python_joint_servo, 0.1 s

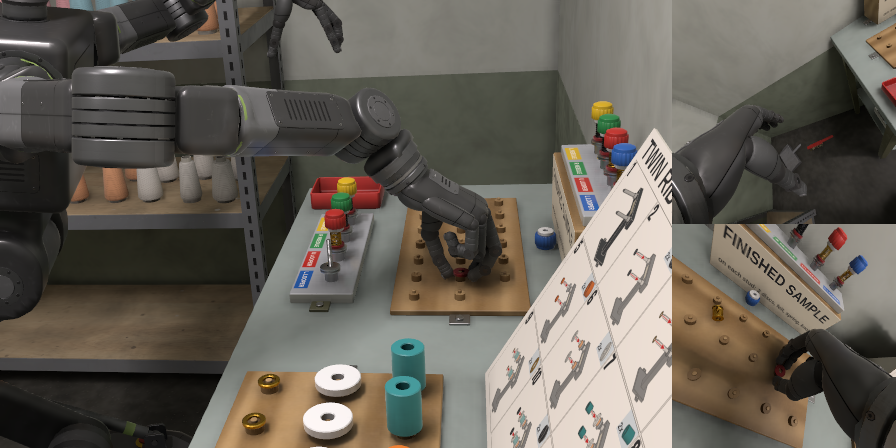R joints 118 58 -120 99 -120 55 -111, 598 -348 25, 3 -1 -100, 96 -26 3, 18, tips 15 31 124, 24 64 125, 6 64 125, -10 40 66, -22 39 59. L joints 96 61 -55 123 73 -99 55, 468 252 196, 0 0 -100, -100 0 0, 96, tips 15 12 123, 21 -106 124, 4 -106 125, -13 -107 122, -28 -104 102. Torso joints 176. Base. Camera 363 -1309 508, 8 92 -39, 99 -12 -7
right.servo_j([2.067, 1.015, -2.102, 1.721, -2.092, 0.952, -1.937])
right.gripper.move(0.018)
right.move_thumb(0.015, 0.031, 0.124)
right.move_index(0.024, 0.064, 0.125)
right.move_middle(0.006, 0.064, 0.125)
right.move_ring(-0.010, 0.040, 0.066)
right.move_little(-0.022, 0.039, 0.059)
left.servo_j([1.675, 1.057, -0.952, 2.138, 1.279, -1.722, 0.954])
left.gripper.move(0.096)
left.move_thumb(0.015, 0.012, 0.123)
left.move_index(0.021, -0.106, 0.124)
left.move_middle(0.004, -0.106, 0.125)
left.move_ring(-0.013, -0.107, 0.122)
left.move_little(-0.028, -0.104, 0.102)
torso.move(0.176)
base.move(0.000, 0.000, 0.000)

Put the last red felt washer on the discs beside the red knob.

right.servo_j([2.077, 1.018, -2.099, 1.728, -2.084, 0.962, -1.943])
right.gripper.move(0.012)
right.move_thumb(0.015, 0.030, 0.124)
right.move_index(0.024, 0.060, 0.125)
right.move_middle(0.006, 0.059, 0.125)
right.move_ring(-0.010, 0.040, 0.067)
right.move_little(-0.021, 0.039, 0.060)
